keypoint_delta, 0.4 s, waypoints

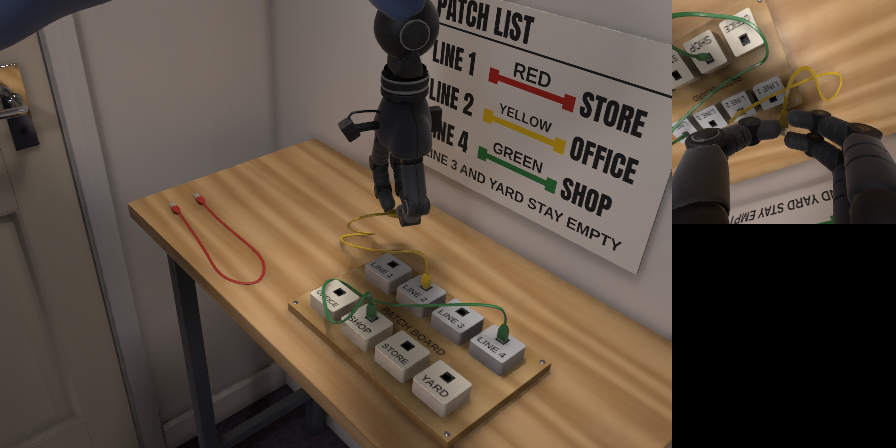R 95 491 771, 4 100 2, -22 -1 98, 4, tips 0 -14 159, 15 13 160, -15 11 161. Base. Camera 605, 0 55 83, 100 -1 0

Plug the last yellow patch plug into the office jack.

R452512481497499503486500489t500506497i500495497m500495498 B500500500
